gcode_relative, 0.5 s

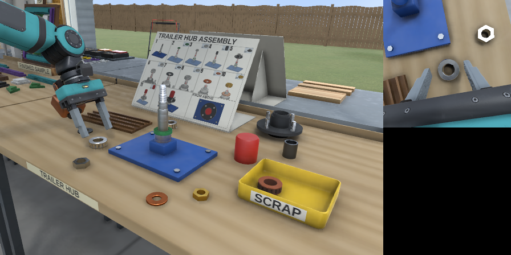R 470 -92 46, 3 -47 -88, -100 -7 0, 63. Base. Camera 77 -719 325, 73 58 -36, 63 -77 3

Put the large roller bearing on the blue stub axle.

G91 G1 X-0.1 Y0.6 Z-21.7
